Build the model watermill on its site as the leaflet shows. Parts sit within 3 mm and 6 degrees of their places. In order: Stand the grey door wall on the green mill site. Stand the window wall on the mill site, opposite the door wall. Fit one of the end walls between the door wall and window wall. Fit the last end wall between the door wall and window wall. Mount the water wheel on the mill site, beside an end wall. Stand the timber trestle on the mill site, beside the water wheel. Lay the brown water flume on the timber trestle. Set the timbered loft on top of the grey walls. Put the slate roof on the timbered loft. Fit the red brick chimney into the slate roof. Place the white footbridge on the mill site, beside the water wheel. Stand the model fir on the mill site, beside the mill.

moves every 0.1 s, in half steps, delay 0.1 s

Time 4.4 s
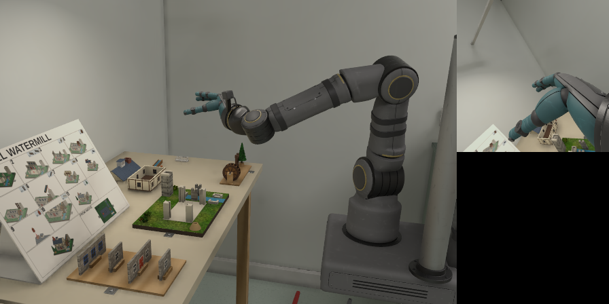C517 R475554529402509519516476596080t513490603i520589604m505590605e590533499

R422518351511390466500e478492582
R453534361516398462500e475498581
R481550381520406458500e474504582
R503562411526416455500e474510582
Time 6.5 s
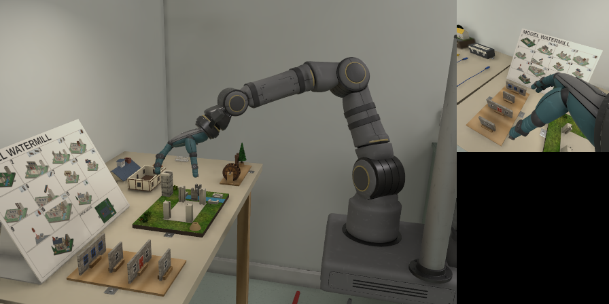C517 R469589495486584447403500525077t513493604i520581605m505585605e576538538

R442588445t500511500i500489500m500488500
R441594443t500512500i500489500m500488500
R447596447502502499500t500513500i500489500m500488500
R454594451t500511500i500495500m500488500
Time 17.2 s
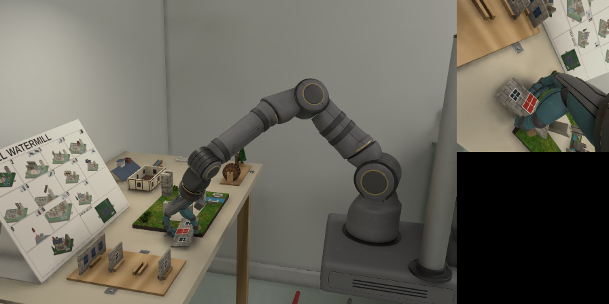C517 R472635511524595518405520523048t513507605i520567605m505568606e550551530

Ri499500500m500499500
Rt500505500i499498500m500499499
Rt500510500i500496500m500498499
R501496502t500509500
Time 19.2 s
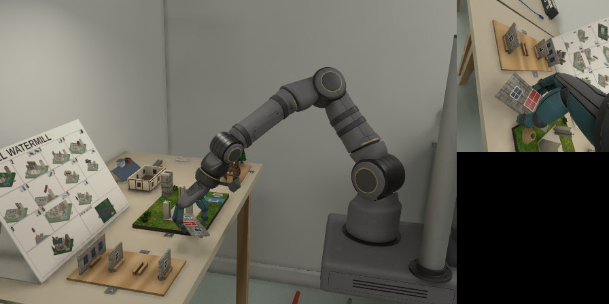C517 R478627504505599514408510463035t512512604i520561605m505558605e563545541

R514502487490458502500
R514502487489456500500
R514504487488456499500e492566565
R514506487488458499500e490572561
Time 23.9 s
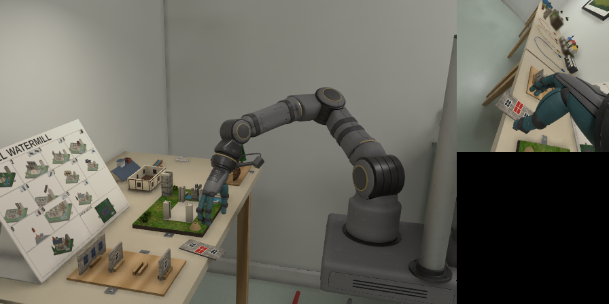C517 R493617499500600500443500418060t513502605i520575606m506576605e571562564

hold
hold
hold
R500500500499502498500
R507500497494508492500
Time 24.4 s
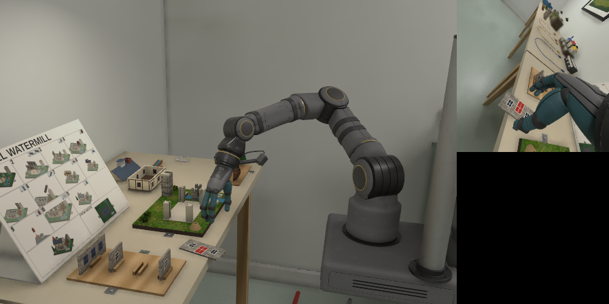C517 R494616500500600500443500418060t513502605i520575606m506576605e573561565

R523498492484524479500
R539496485472542462500e524478496
R552490479458564442500e535468491
R558486474448584425500e544460485
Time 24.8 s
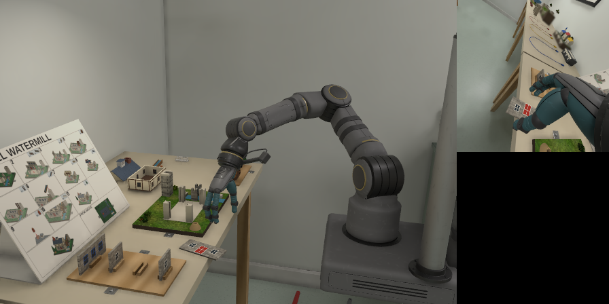C517 R499616497514598488430501428060t513502605i520575606m506576605e575560565

R556482473441602408500e550458480
R546480475435618395500e554454473
R529480482431630386500e553452467
R509482496429638381500e551452462
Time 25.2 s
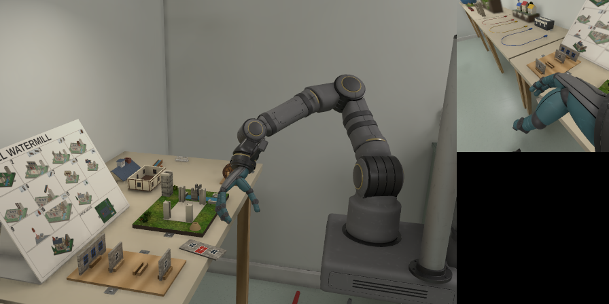C517 R509612491538569438407530477060t513502605i520575606m506576605e583553561

R492490512427640382500e545456460
R481500531429638387500e539460456
R475512546433630396500e533466457
R476518555442616410500e526470460
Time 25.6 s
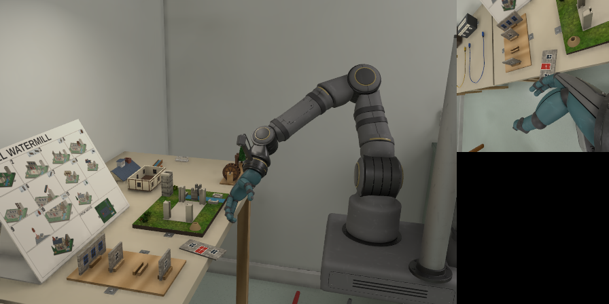C517 R507609492495516401450585516060t513502605i520575606m506576605e591545554

R480522553450596428500e517478466
R487520543463574447500
R493514529476546467500
R496506515488524483500
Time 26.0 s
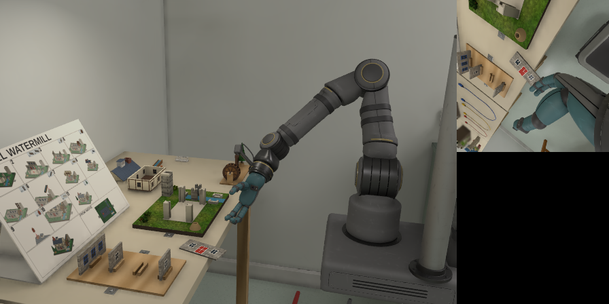C517 R502612501444501417496600504060t513502605i520575606m506576605e595540548

R498502505
hold
hold
hold
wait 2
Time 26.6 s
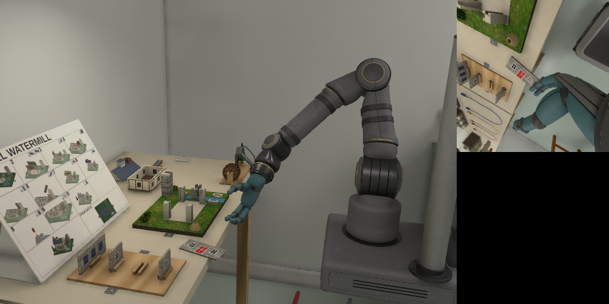C517 R502612502439501421501600501060t513502605i520575606m506576605e595540547

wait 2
R502518504t500505500i500496500m500494500
R504540509t500511500i500490500m500489500
R507572515t500512500i500489500m500488500
R507594515t500511500i500489500m500488500
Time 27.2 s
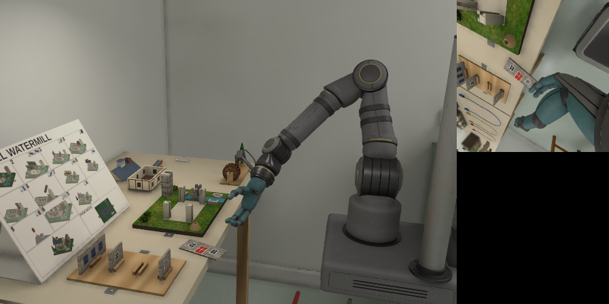C517 R502616503439501421501600500047t513509605i520569606m506568605e594541549

R501606508500498500500t500509500i500495500m500495500
R497606497t500503500i500494500m500495500
R491586489t500503500
R491560484m500498500
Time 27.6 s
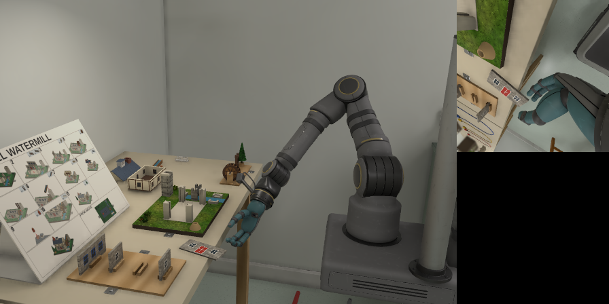C517 R503636504440500420500600500029t513518605i520560606m505559605e585557565

R491530489t500507499i500496499m500496499
R495512494t500501500i500499500m500499500
Rt500501500m500501500
Ri500501500
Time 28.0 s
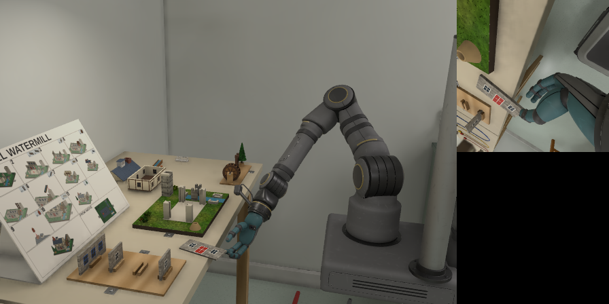C517 R501640502440500420500600500024t513521604i520558606m505557605e582561568

Rm500501500
R499498498
R491498491
R485500481
R480500474
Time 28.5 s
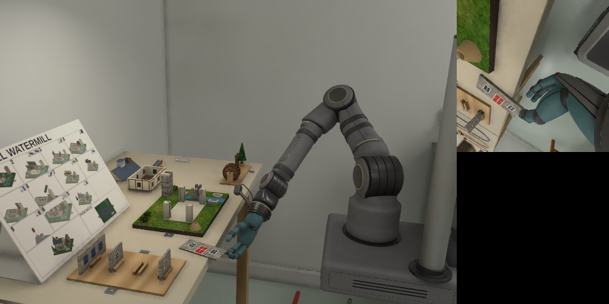C517 R501640502440501420501600500025t513521605i520558605m506559605e581561567

R480500474500502500500
R480498476
R484500479
R489500485
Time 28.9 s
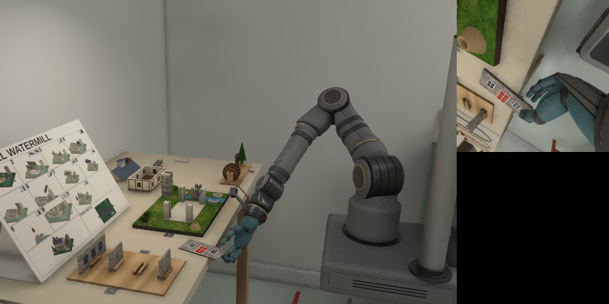C517 R498640497440501420500600500025t513521605i520558605m506559605e577563567

hold
hold
hold
Rt500503500i500498500m500497500
Rt500505500i500495500m500495500
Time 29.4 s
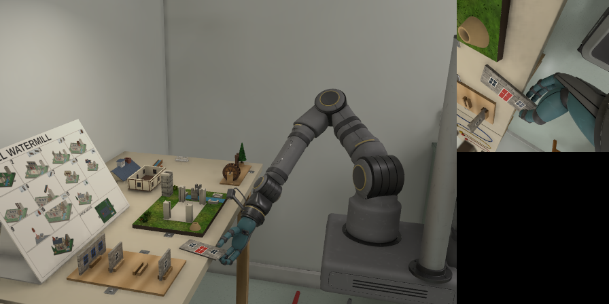C517 R496640495439501421501600500025t513521605i520558605m506559605e575564567

Rt500505500
Rt500505500i500495500m500495500
Rt499505500i500495500m500495500
Rt499505500i500495500m500495500
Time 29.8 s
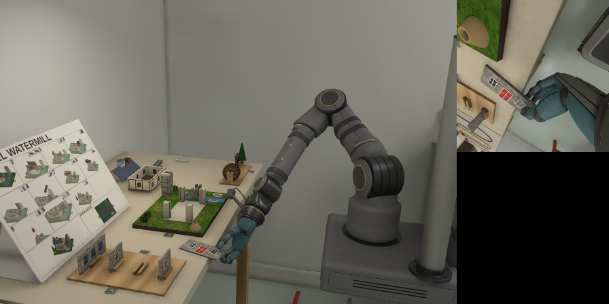C517 R496640495439501421501600500012t513527605i520552605m505552605e575564567

Rt500505500i500495500m500495500
Rt500505500i500495500m500495500
Rt500505500i500495500m500495500
Rt500505500i500494500m500495500
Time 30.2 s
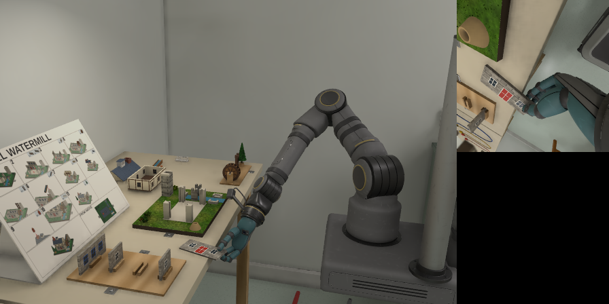C517 R496640495439501421501600500003t513531605i520547606m506547606e575564567

Rt500504499i499498499m500499499
Rt501508497i499497498m499498498
Rt501512495i498495497m499496497
hold
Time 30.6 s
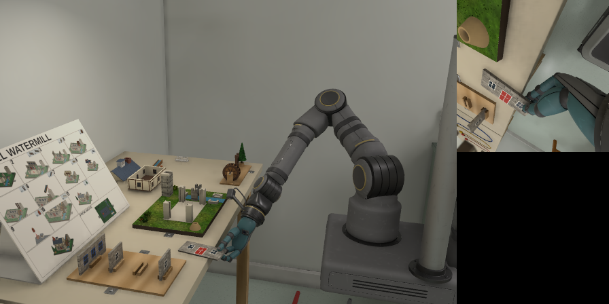C517 R496640495439501421501600500001t513532605i520546606m505546605e575564567

R500496500t501513495i498493497m500494497
R500484500t501512496
R498468501501498502500
R496452506506494508500m499494498
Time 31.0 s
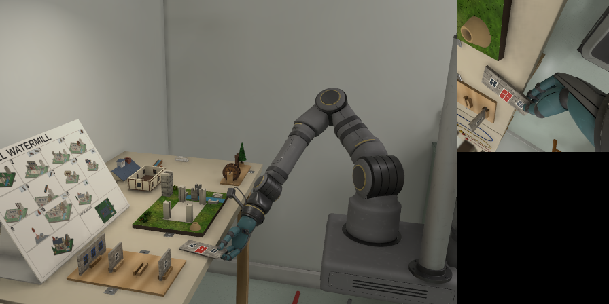C517 R496639495439500421501600500000t513533604i520546606m506546605e575563567

R496446511512490517500
R495448518520486526500
R492454521525482530500
R490458526527480531500
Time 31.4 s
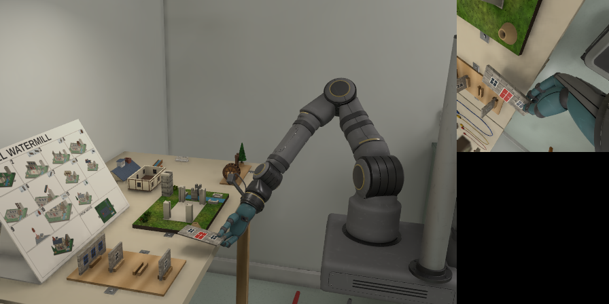C517 R496630497444501417490599508000t513533605i520546606m505546605e579555563

R489462529527480531500
R490464531529480531500
R489466534531480530500
R488468536533480529500
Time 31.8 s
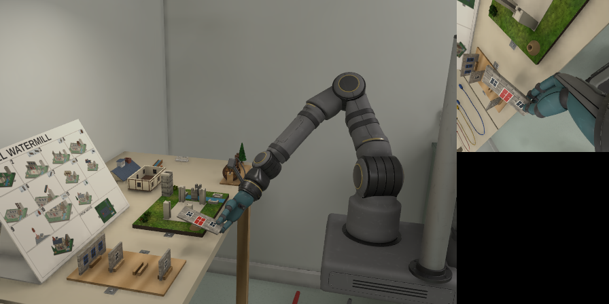C517 R494624502454507411470593523000t513533605i520546606m505545605e584551560

R487470539532480527500
R487472539534480526500
R487472539535480524500
R487474539535480524500
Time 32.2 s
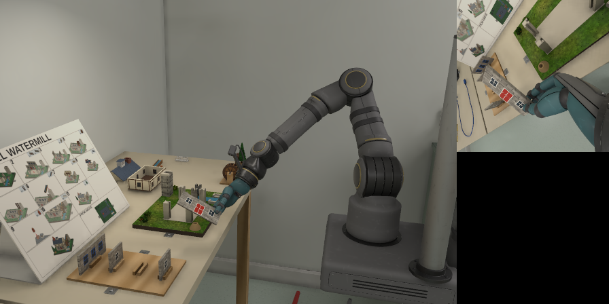C517 R493619508463519409452580536000t513533605i520546606m505545605e588547557

R487474539536480521500
R487476539536480521500
R487476539538480520500
R487478539537480518500
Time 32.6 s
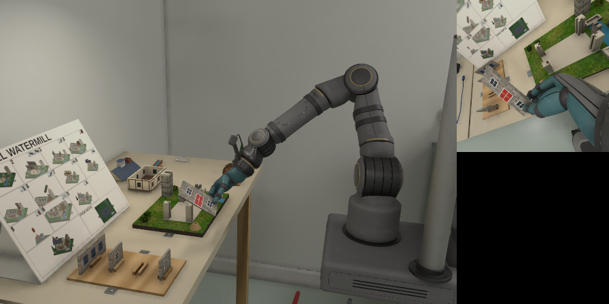C517 R491615515471535411438564546000t513533605i520546606m505546605e590544553

R486478542539480518500
R486480542540480515500
R485480540542480514500
R485482540541480512500
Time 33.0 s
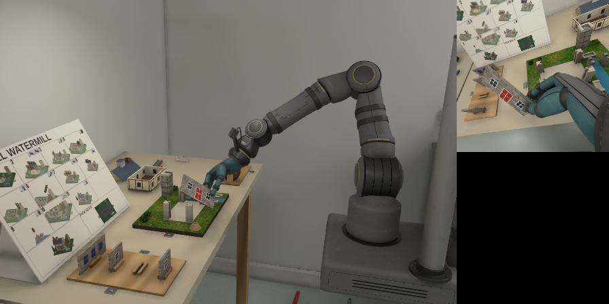C517 R489612522477553418426545550000t512533605i520546606m505546605e591542550

R487482539540480510500
R488484541542480510500
R488484541541480508500
R487486539543480507500
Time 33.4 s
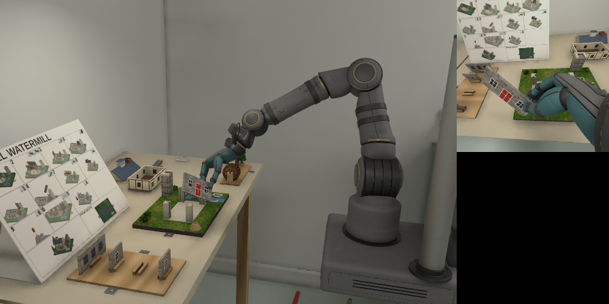C517 R487609530483571432418527550000t512533605i520546606m505546605e590539546

R485486540542480505500
R485488540544480504500
R485490540543480503500e487494486
R487490539542480501500
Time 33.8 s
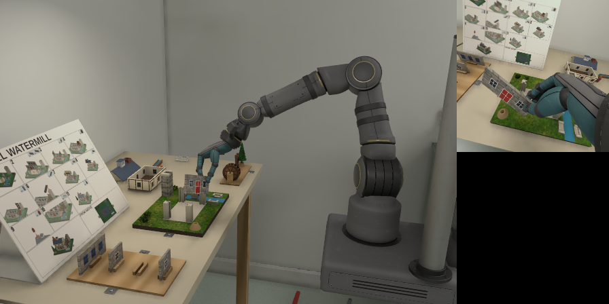C517 R485608537488586450411513544000t512533605i520546606m505546605e588538542

R487492539543480498500
R487494539542480496500
R485496540542480496500
R485500544541482494500
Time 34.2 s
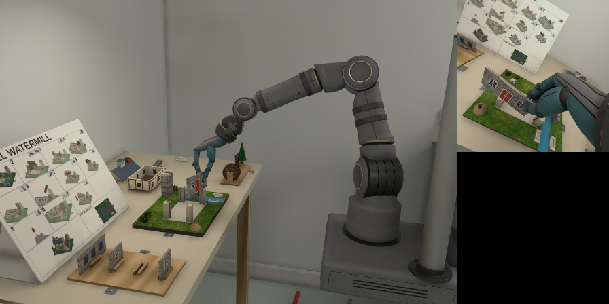C517 R483607545494596473406504535000t512533605i520546606m505546605e585537540

R484504547538482496500
R485514544527488497500
R489522538516492497500
R494520525
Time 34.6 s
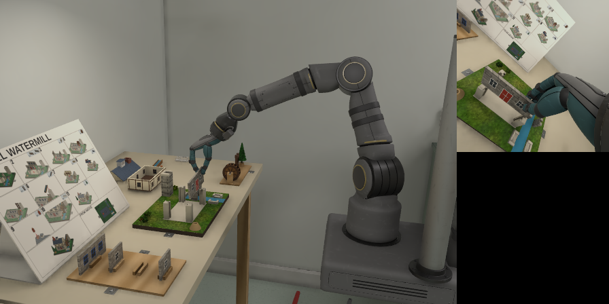C517 R480608553498600493403500526000t512533605i520546606m505546605e581537539

hold
hold
R501500502
hold
R501500502498500501500
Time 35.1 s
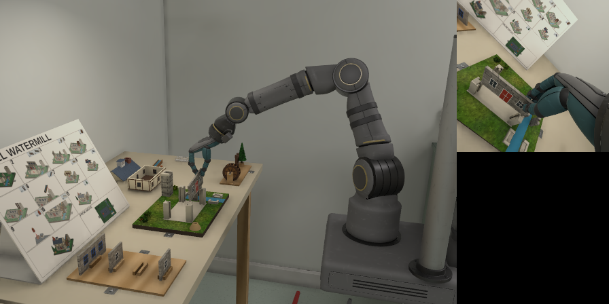C517 R480610555499600495403500525000t512533605i520546606m505546605e580539541

R501504502495498504500
R499506503490496507500
R499508503490496507500
R499508503
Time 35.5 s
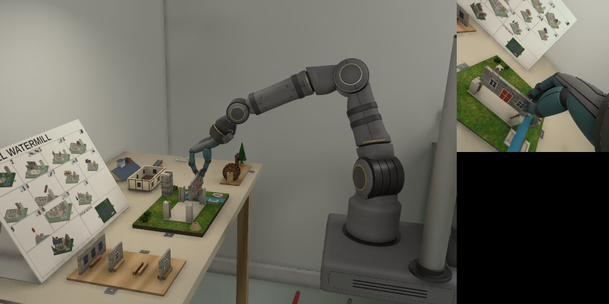C517 R480611556497600492403499524000t512533605i520546606m505546605e580539543

R500510500
R500510500500498500500t500512496
R500508500
R500506500
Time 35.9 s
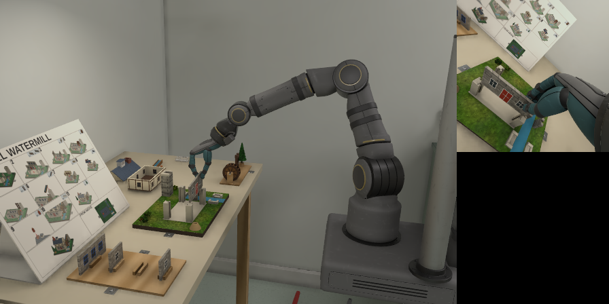C517 R480612556495599490403498523000t512533605i520546606m505546605e581540545

R499504498
R498504496
R498504496498500501500
R500504500494500501500
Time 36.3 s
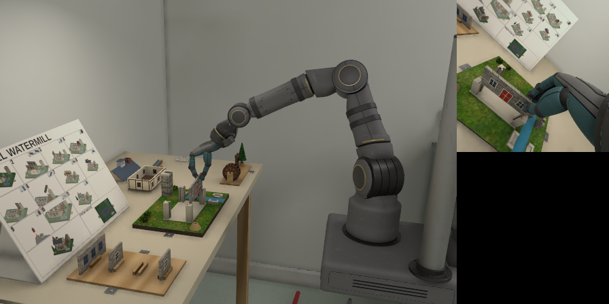C517 R480613555496599490403498522000t512533605i520546606m505546605e580540545

R501508502492500501500
R500510504490500502500
R500512504490500502500
R500512504492500501500
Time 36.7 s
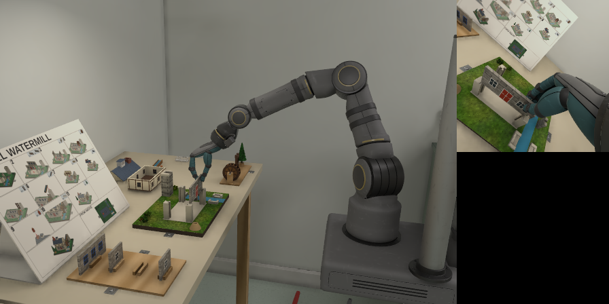C517 R480615556495599486403498523000t512533605i520546606m505546605e581541547

hold
R500504500498500501500
hold
hold
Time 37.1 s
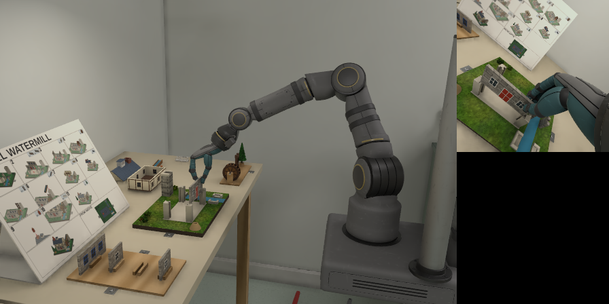C517 R480616556494598482403498523000t512533605i520546606m505546605e581543550

hold
R500492500
R500484500
R500478500
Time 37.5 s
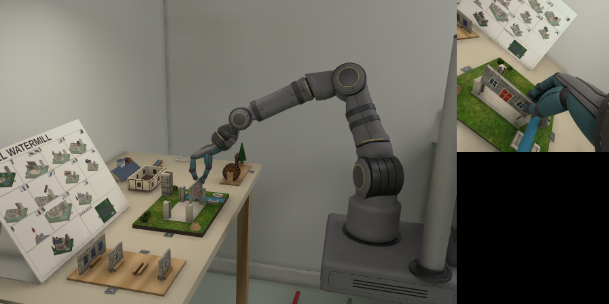C517 R480615556494598482403498523000t512533605i520546606m505546605e582543549

R498478501
hold
R498492501
hold
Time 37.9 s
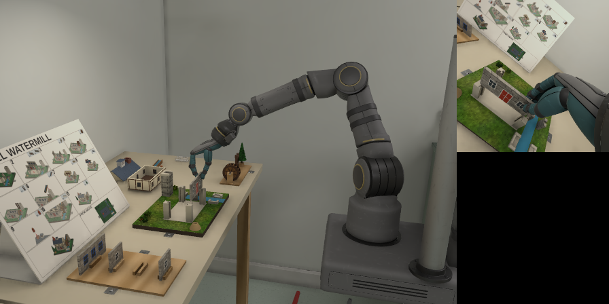C517 R480612556494598482403498523000t512533605i520545606m505546605e582542549

hold
hold
R499500498507504497500
R498498496515506495500
R498496496515506495500
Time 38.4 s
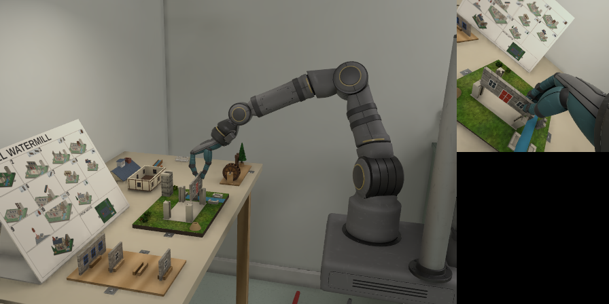C517 R480612556494599484403498524000t512533605i520545606m505546605e582542548

hold
R501502502
R501506502
R500508500
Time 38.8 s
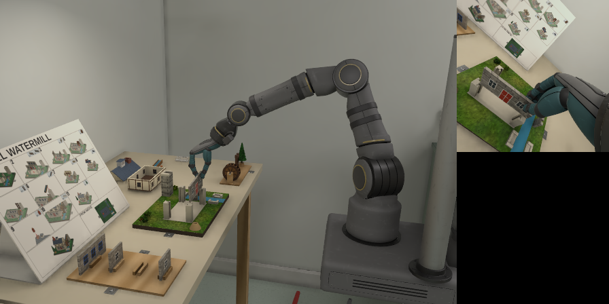C517 R480612556496599490403498526000t512533605i520545606m505546605e580539543

R499508498
hold
R498502496
R499502498498500501500t502512496
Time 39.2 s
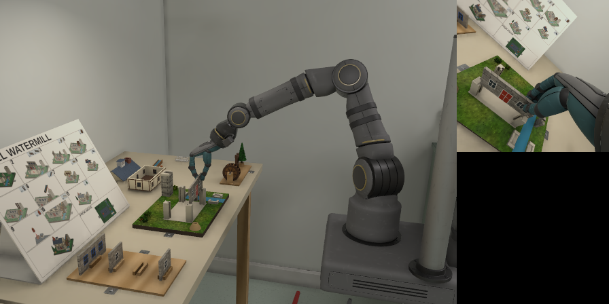C517 R480613555496599490403498525000t512533605i520545606m505546605e580540543

R500504500496500502500
R501508502492500501500
R499510503490500502500
R500512504490500502500
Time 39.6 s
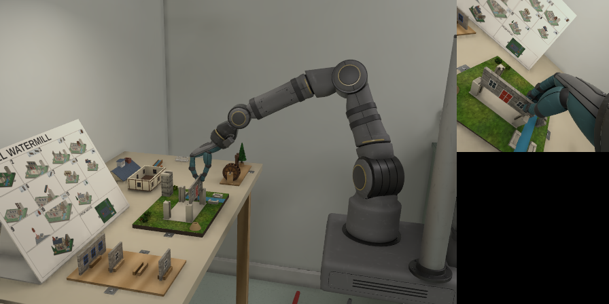C517 R480614556495599487403498526000t512533605i520545606m505546605e580540544

R499512503492500501500
R501510502
hold
hold
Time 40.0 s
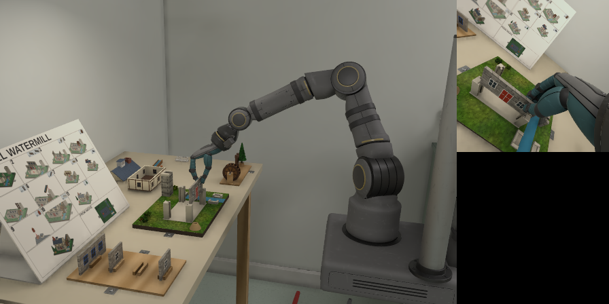C517 R480616556494598483403499526000t512533605i520545605m505546605e580542548

hold
R499508498
R499516498
R499524498
R498526496502500499500
